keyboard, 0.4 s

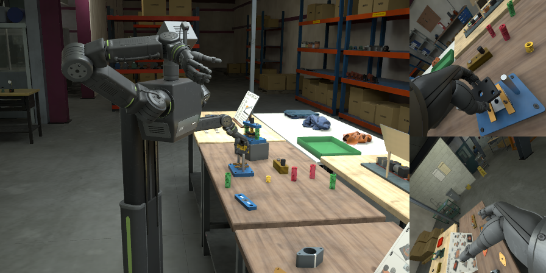R 25 72 1177, 94 23 -25, -32 30 -90, 81, tips 13 -10 103, 18 89 104, 3 90 105, -11 90 102, -24 88 86. L 205 595 2156, 0 100 0, -97 0 -24, 41, tips 12 -12 105, 19 -66 105, 6 -66 105, -8 -36 47, -18 -35 43. Base. Camera 714, 0 23 97, 100 0 0

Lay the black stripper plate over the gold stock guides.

L> f31 w1 e4 x15
